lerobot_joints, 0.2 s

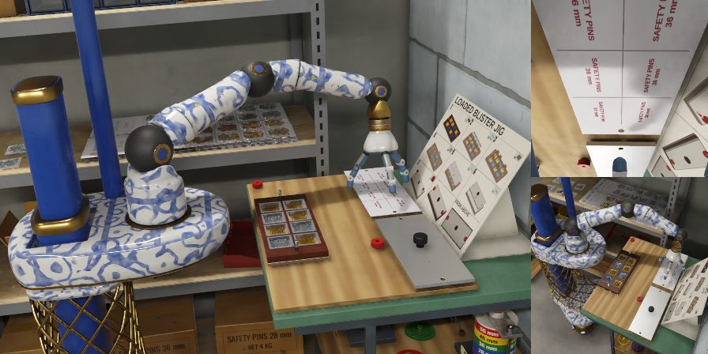R joints -37 69 -51 55 34 74 31, 651 119 53, -1 -24 -97, 86 -49 11, 142, tips 0 -91 142, 78 45 141, -78 45 141. Torso joints 543. Base. Camera 195 -1430 766, 8 92 -39, 99 -12 -6
{"j1.pos": -37.2, "j2.pos": 69.0, "j3.pos": -50.6, "j4.pos": 54.5, "j5.pos": 34.0, "j6.pos": 74.2, "j7.pos": 30.6, "grip.pos": 100, "thumb_x.pos": 0.0, "thumb_y.pos": -90.5, "thumb_z.pos": 141.8, "index_x.pos": 78.4, "index_y.pos": 45.0, "index_z.pos": 141.3, "middle_x.pos": -78.0, "middle_y.pos": 45.3, "middle_z.pos": 141.3, "t1.pos": 543.3, "forward.pos": 0.0, "left.pos": 0.0, "turn_left.pos": 0.0}

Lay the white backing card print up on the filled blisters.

{"j1.pos": -37.1, "j2.pos": 69.6, "j3.pos": -50.3, "j4.pos": 54.7, "j5.pos": 34.1, "j6.pos": 73.3, "j7.pos": 30.6, "grip.pos": 100, "thumb_x.pos": 0.0, "thumb_y.pos": -90.3, "thumb_z.pos": 141.6, "index_x.pos": 77.6, "index_y.pos": 44.6, "index_z.pos": 141.9, "middle_x.pos": -78.3, "middle_y.pos": 44.8, "middle_z.pos": 141.7, "t1.pos": 543.3, "forward.pos": 0.0, "left.pos": 0.0, "turn_left.pos": 0.0}
